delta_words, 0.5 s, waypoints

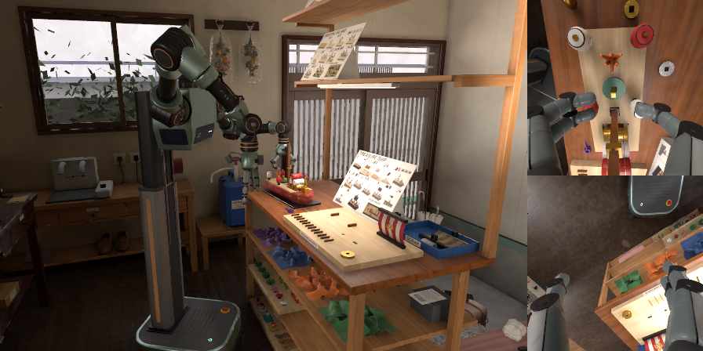R -49 350 1186, 0 100 0, 19 0 98, 126, tips 0 -75 146, 12 74 147, -12 74 147. L 105 450 1985, 0 100 0, 94 0 35, 48, tips 0 33 129, 12 -31 130, -12 -32 131. Base. Camera 593, 0 24 97, 100 1 0

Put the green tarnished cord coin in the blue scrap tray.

R right 0 L down 72 near 3 cw 2 open 1t500500500i500500500m500500500 B500500500
